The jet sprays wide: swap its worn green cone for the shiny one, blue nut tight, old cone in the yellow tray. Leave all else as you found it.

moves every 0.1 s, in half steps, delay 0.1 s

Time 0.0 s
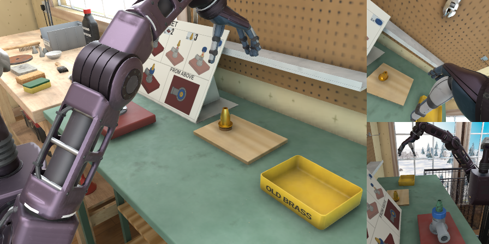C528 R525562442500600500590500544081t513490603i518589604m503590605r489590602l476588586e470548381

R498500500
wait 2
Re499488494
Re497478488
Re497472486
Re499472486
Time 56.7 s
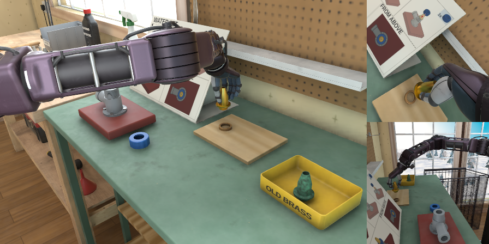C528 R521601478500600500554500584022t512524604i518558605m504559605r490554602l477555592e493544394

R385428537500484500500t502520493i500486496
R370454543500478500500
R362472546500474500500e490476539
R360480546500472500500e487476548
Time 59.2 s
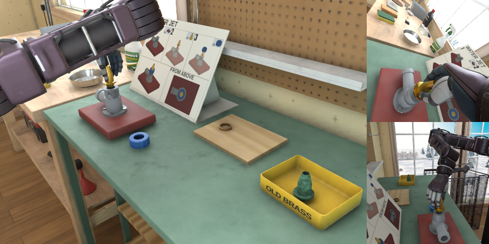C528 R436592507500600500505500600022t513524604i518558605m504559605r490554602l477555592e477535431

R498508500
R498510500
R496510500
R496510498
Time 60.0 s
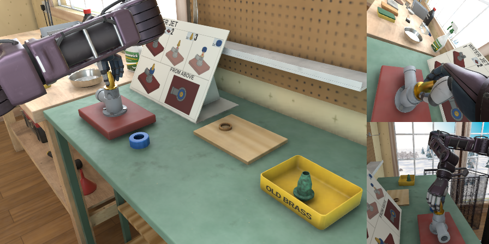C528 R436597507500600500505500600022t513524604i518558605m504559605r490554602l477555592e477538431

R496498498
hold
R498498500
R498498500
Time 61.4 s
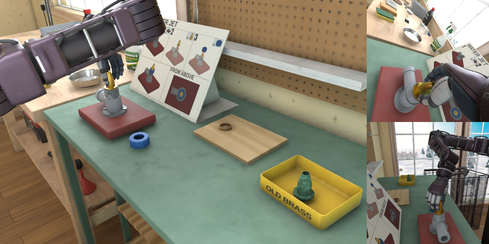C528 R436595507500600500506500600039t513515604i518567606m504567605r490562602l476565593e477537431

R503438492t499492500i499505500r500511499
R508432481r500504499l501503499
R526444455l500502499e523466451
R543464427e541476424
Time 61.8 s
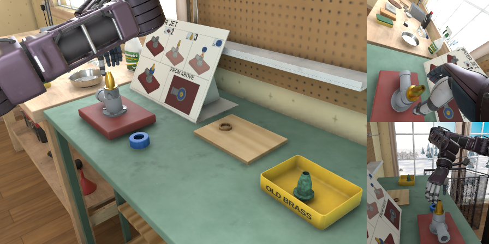C528 R437584505500600500506500600071t512498604i518581606m503581605r489581602l477580590e478532428

R561488400
R569508385
R571532383
R566554389
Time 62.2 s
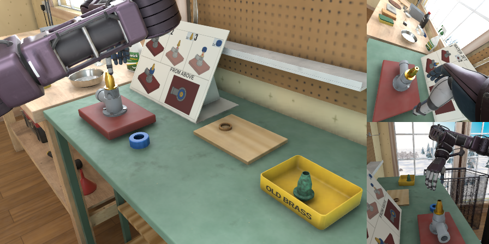C528 R448580488500600501506499600071t512498605i517581606m503581605r489581602l477578590e487530410

R553582408
R540604432e515556428
R524610457e510550457
R510600479e505546485
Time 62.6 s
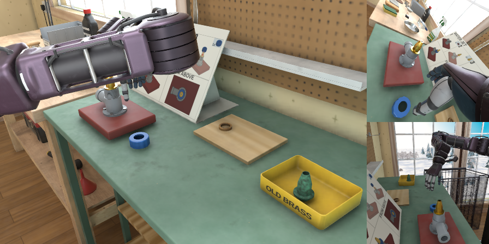C528 R459594470500600501506499600071t512498605i517581606m503581605r489581602l477578590e494541389

R503578492e502536500
R500560498
R498540500
R496530498
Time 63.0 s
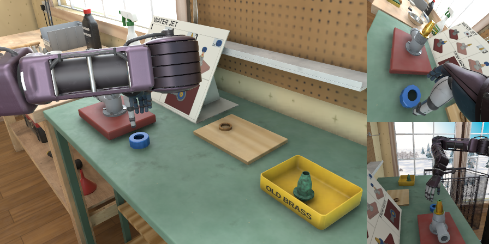C528 R461611467500600500506500600071t512498605i517581606m503581605r489581602l477578590e494548388

R498516498
hold
hold
hold
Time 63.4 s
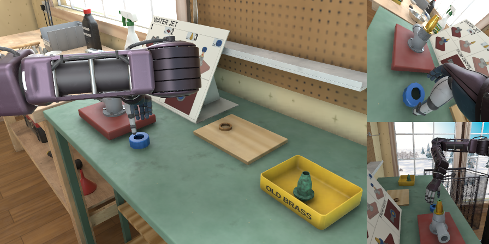C528 R461615467500600500506500600071t512498605i517581606m503581605r489581602l477578590e494550389

R498508500t500503500m500499500r500499500
R498520500t501511501i500496500m500497500
R496536498t500504500i500499500m500498500
R496546498500500498500t500511500i500494500m500496500
R496546498t500495499i500501499m500501500
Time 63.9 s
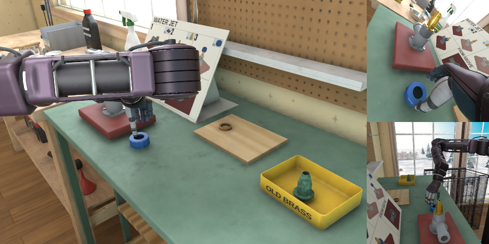C528 R461618467500600500506500600061t513504605i517578606m503579605r489580602l477578590e494552389

R498538500t500501499i500497499m500494500r500494500l500495501
R498528500t500502500i500491500m500495500r500488500l500494501
R498522500t500504500i500494500l499495501
Rt500499500i500499500m500495500r500495500l499498499
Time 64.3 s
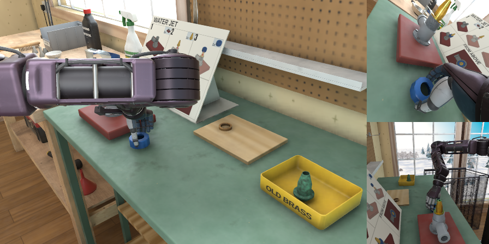C528 R461626467500600500506500600056t513505604i517574605m504574605r490574602l478572592e494556391

Rt500508500i500497500m500498500r500498500l499500499
Rt502525497i500488500m500495500
Rt503539491i500480498m500492499
R498502500t503540489i499478497m500489498
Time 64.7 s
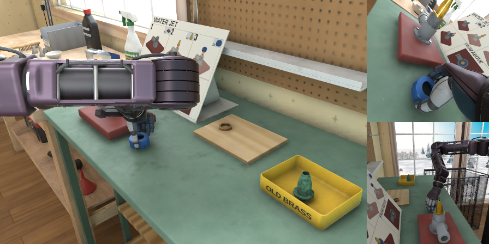C528 R461628467500600500506500600053t513507605i518573605m503573605r490568602l477570592e494557391

Rt503540488i499475496m500486497r500498500l500498500
R498500500i499474496l500497500
R498494500t503537489i499475496r500498500
R498484500t503532492i500479498m501488498r500496500
R498466500t502527494i500482498m501490498e502478496
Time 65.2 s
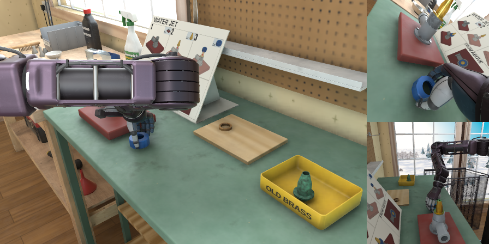C528 R461628466500600500506500600051t512509605i517573605m503573605r489567602l477567592e494557391

R498448500500498500500t501523496i500485499m501492499r500497500e503464492
R498426500500488500500t501520497i499487499
R498402502500472500500t501518497i499488499r500499500
R494382505498452500500t501518498i499487499m500493499
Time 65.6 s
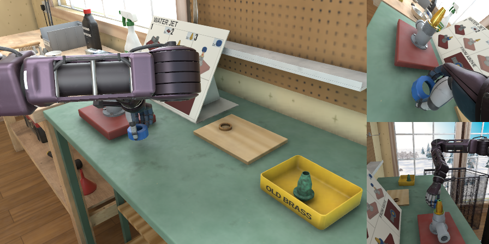C528 R461618466500600500503500600052t513508605i518573605m503573605r489566602l477567592e494551389

R491368511498436500500t501523496i499484499m500492499
R484366526500424500500t501530494i499482498m500490499
R474368543500414500500t502533492i500480497m501489498
R462388562500410500500t502534492r501498500
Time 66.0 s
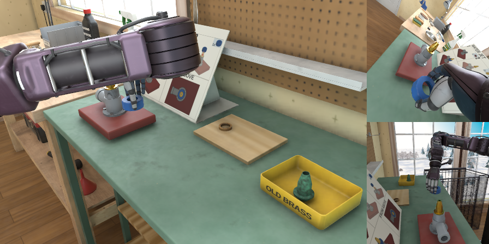C528 R460595468501600499465501594052t513508604i517573605m503572605r489565602l477567592e493539387

R448416581500410502500
R437448599500412502500t502532493i499481498m500490498
R431474611500412502500t502529494i499482498r500499500e436506669
R429494613500418500500t501527495i499485499m500492499e414514671
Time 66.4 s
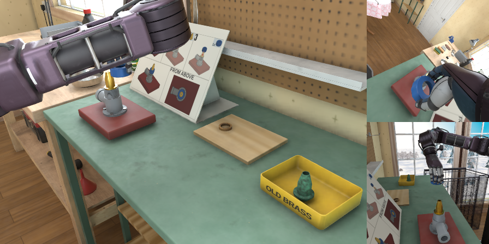C528 R452577483501600500419501558052t513508604i518572605m504572605r490565602l477567592e489534408

R432508605500428500500t501525496e399520655
R446524582502442500500t501523496i499486499m501493499r500500499e401514622
R463544554502456500500t501522497e416500583
R481556530502470500500r500499500e437498554
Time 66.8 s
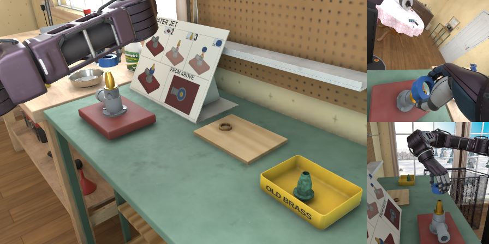C528 R439578503500600499401500512052t513508604i518573605m503572605r490566602l477567592e471537438

R493556513502480498500t501525496i499484499m500492499r500498500e463508532
R498548504502488498500t501527495i499483499m500491499e483518516
R498538500t502530494i499482498m500490499r500498500e495516507
R498526498t502531493i499481497
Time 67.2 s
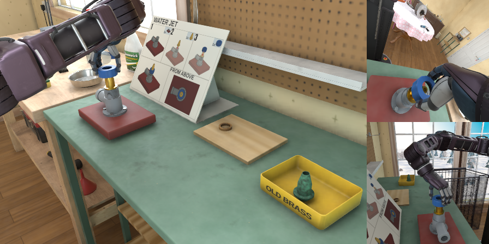C528 R437589507500600499400500495052t513508604i518573605m503572605r489565602l477567592e462539446

R498516498t502532492i499480497
R500510498t502532493m501490498
R498506498t502530493i500481498
R498504500t502528494i500482498r501499500
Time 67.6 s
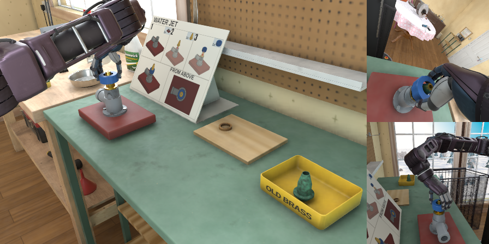C528 R437593507500600500400500495052t513508604i517573605m503572605r489565602l477567592e462540446

Rt501526496i499484499m501491499
Rt501524496i499485499m500492499
Rt501523497
Rt501522497i499486499m500493499
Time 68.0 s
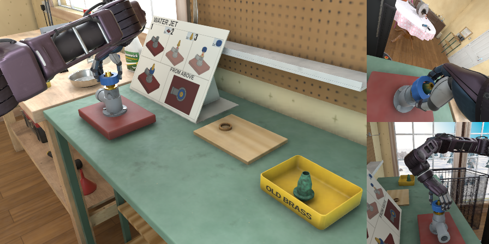C528 R437594507500600500400500495052t513508605i518573605m503572605r490566602l477567592e462541446

Rt501523497i499485499m501492499
R498500498500498500500t501526496i499484499
R498504498t502530494i499482498m501490498
R498508498t502533492i499480497r500498499
R498508498502500500500t502534491i499479497m500489498
R496508498
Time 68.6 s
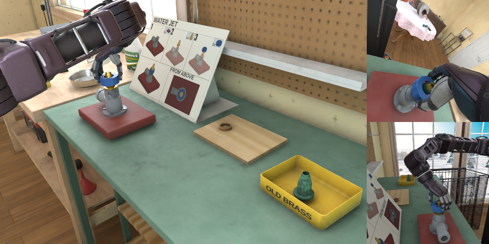C528 R437595507500600500400500494052t513508605i517572605m504572605r490565602l477567592e462542446

R496510498t502533492i500480497r500497500
R496512500t502531493i500481498m501490498
R498512500t501527495i499484499m501491499r500498500
R498510500t501524496i499486499m501492499r501500500
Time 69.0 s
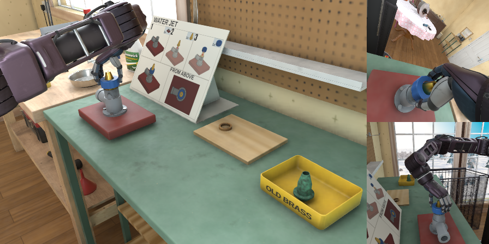C528 R437597507500600501400500494051t513508604i518572605m503572605r489565602l477567592e463543446

R498510498t501521497i499487499m501493499
R498510498500500500500t501520497r500499500
R498510498
R498510500t501524496i499484499m500492499r500498500
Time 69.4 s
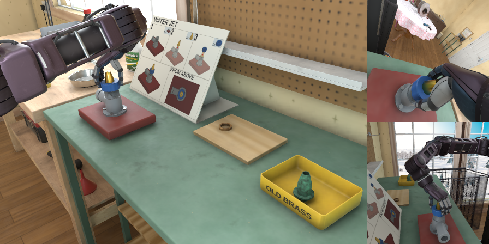C528 R437599507500600500400500494052t513508604i517573605m504572605r490566602l477567592e463544446

R496510500t502529494i499482498m500490498
Rt502531493i499481498
R498504498
R498498500
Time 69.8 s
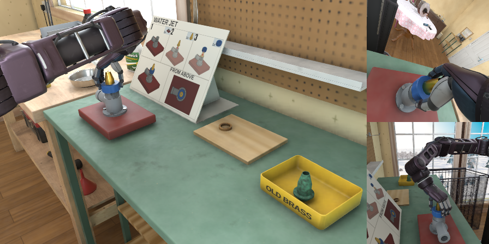C528 R437601507500600501400500494052t513508604i517573605m503572605r490565602l477567592e462545447

hold
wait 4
R498500498500544500500t501525496i500484499m501491499
R498502498500586500500t501522497i500486499m501492499
R498502496500614500500t500520497i499487499m500493499r500500499
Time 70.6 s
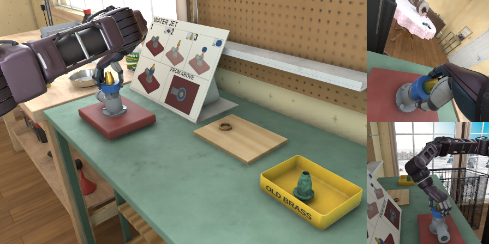C528 R437600507500600500400500502052t513508604i518573605m504572605r490565602l477567592e464544445

R498502498500618500500t500519497
R498502498500610502500r500499500e518422458
R498500498502596502500t501524496i499484499m500492499r500498500e488414481
R498500498502572502500t501525496e470420499
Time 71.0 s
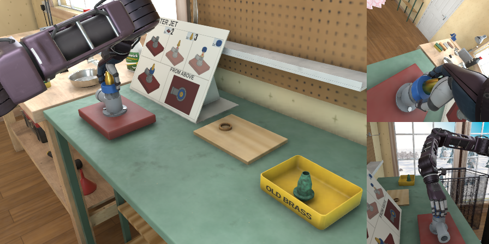C528 R437601507501600500428500570052t513508604i518573605m504572605r490566602l477567592e474533434

R498500498500550500500t501526496i499483499m501491499
R496500500498538500500e442434520
R498500500498536500500e442444520
R498502498498536500500e455462514
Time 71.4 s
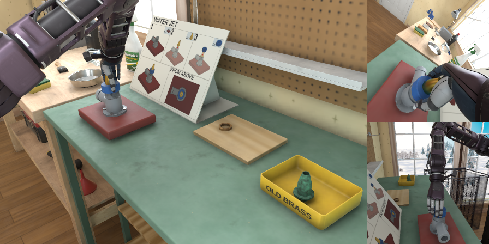C528 R437601507500600500461500592052t512508604i518573605m504572605r489565602l477567592e466518435

R498502498498538500500t502527495m500491499e480484506
R498502498500540500500i499483498r500498500
R500502498500540500500t503528495e526526495
R498502498500540500500t503527495e532534495
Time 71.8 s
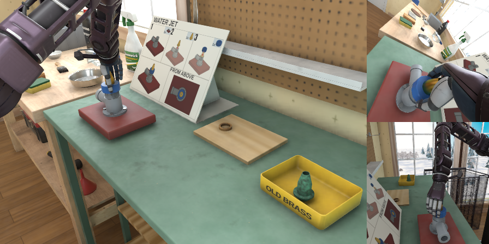C528 R437601507500600500484500599052t512508604i518573605m504573605r489566602l477567592e461514437

R498502498500556500500e530546501
R498502500500586500500e516556517
R498502500500614500500
R498500500500630500500t502526496r501499500
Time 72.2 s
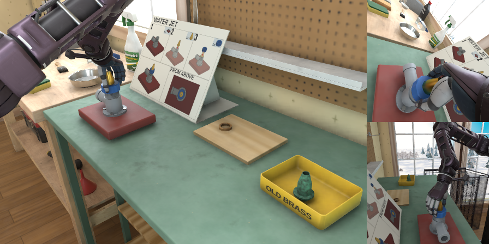C528 R437601507500600501522500598052t512508604i518573605m504572605r489565602l477567592e466522437

R498502500498632500500
R498502498498634500500t502525496i499485499m500492499e398500564
R498502498498632500500t502525496m500493499e387494557
R498502498498626498500t502524496i499486499e372492551
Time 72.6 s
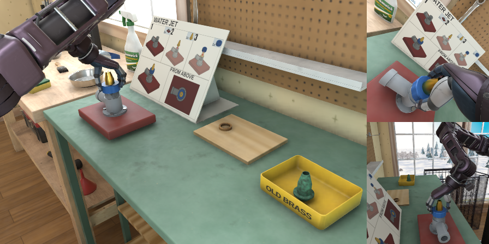C528 R437601507499600501588500547052t513507605i518572605m504572605r490565602l477567592e453525448

R498502498498600500500t501514499i499492500m500496500e391498537
R498500500500558500500t500501500i500499500m500499500r499500500
R500500498500506500500t500498500i500502500m500502500r500502500l500502500
R500502498498454500500t500496500i500504500m500504500r500504500l500505500e541494486
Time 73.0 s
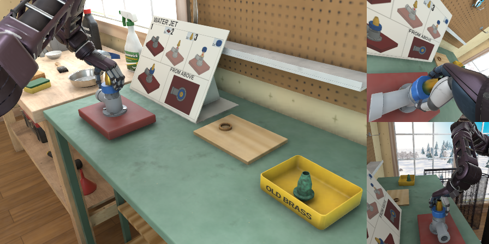C528 R437601507500600501598500483053t513507604i517573605m503572605r490565602l477567592e434524455

R500502498498414500500t500493500i500507500m500507500r501512500l500509499e586498472
R500500498500386502500i500504500m500504500r500511500e606496457
R498498498502374502500t500498500i500501500e611498447
R496498496500368502500l500502499e623522438
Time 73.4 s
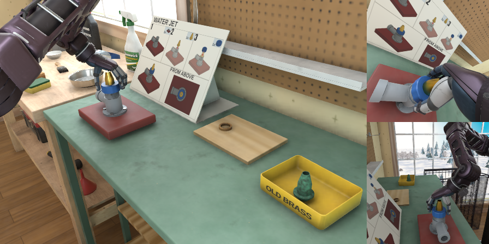C528 R437601507500600500596500529066t513500605i518579605m503578605r490575602l477576591e446523451

R496498498500370500500i500499500l500502499
R500500498502370500500t500501500
R500500498502378500500l501500500
R498500498500390500500
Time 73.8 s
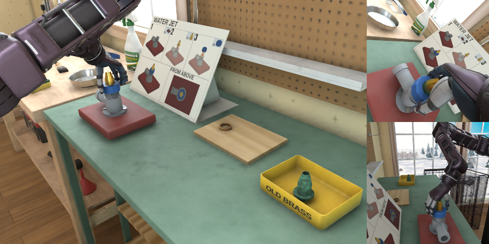C528 R437601507500600500539500592065t513500604i517578605m503578605r490578602l477578590e466526439

R498498500500404502500
R498498502500418502500
R500496502502426502500e529546485
R498498502502424502500
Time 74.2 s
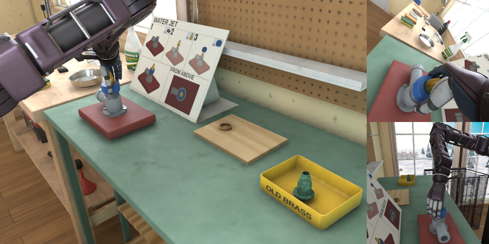C528 R437601507500600499473501596065t513501604i517578605m503578605r490578602l478577591e473528433

R500500500500418500500
R500500500500406500500
R498500500500392500500
R496500500502388502500
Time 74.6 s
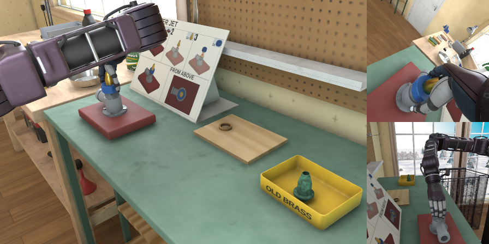C528 R437601507501600499428501569065t513501604i517578605m503578605r490578602l478577591e477543432

R494500499502396502500t500504500i500496500m500497500r500496500l499498501e440530562
R496500498502418500500t500505500i500495500m500495500r500495500l499493501
R496498498502444498500t500505500i500495500m500495500r500495500
R498498500500468496500t500505500i500495500m500495500r500495500e467486527
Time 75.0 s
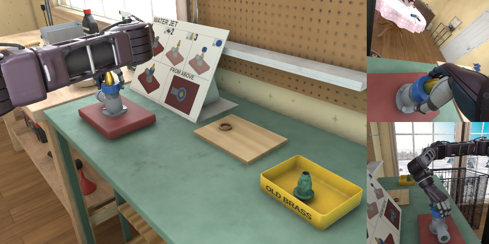C528 R437601507499600500400499509059t513503604i517575605m503575605r490575602l477574591e468552442

Rt499500500i501500500m500495500r500495500
Rt499505500i500498500m500499500r500496500l500499500
Rt500521498i500489499m500495499
Rt502536492i499481498m500491498
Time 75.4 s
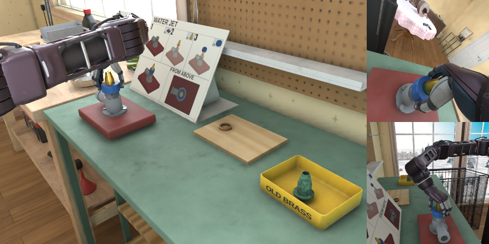C528 R437601507500600500400500495055t514505605i518573605m503572605r490569602l477570592e464550446

Rt502540489i499477497m500488498
R496498498500504500500t502538490
R496498500500534500500i499476497m501486498r500497500l500497500
R496500500500574500500t502533492i499479498m501487498
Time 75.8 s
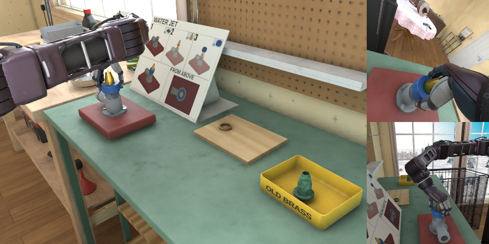C528 R437601507500600500400500495051t514509605i518573605m503573605r490568602l477569592e464550446

R498500500500606500500t501528494i499482498m501490498e572464431
R498500500502618500500t500523496i499486499m500492499r500497500
R498500500502612500500t499519497i499488499m500493499r500498500e528412455
R496500500502600502500t499517498i499489499m500492499
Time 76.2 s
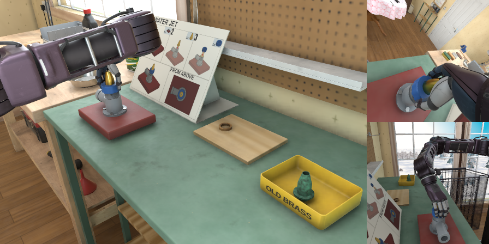C528 R437601507501600500415501553052t514508605i518572605m504572605r490566602l477567592e475544435

R496500500500580502500i499488499
R496500500500564502500t499520497i499487499
R498500500500554502500t501525496i499486499m500491499r500498499
R500498498500548500500t502533493i499482498m500490498r500497499e420418526
